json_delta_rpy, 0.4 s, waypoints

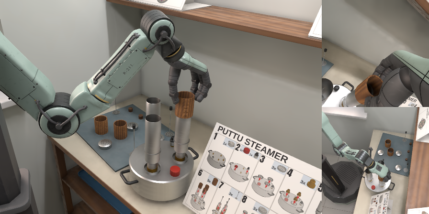R 48 -591 355, -1 0 -100, 21 -98 0, 51, tips 19 22 148, 27 93 150, 5 92 149, -16 87 145. Base. Camera -641 -213 752, 80 -35 -49, -38 -92 3

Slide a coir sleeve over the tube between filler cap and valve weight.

{"arm": {"position": {"x": 0.1, "y": 0.1, "z": -55.0}, "rotation": {"roll": -0.5, "pitch": -0.1, "yaw": 0.0}, "grip": 0.32, "thumb": {"thumb_x": 2.1, "thumb_y": 24.0, "thumb_z": -5.1}, "index": {"index_x": -0.5, "index_y": -16.2, "index_z": -2.3}, "middle": {"middle_x": 0.4, "middle_y": -8.2, "middle_z": -1.9}}, "base": {"forward": 0.0, "left": 0.1, "turn_left": 0.0}}
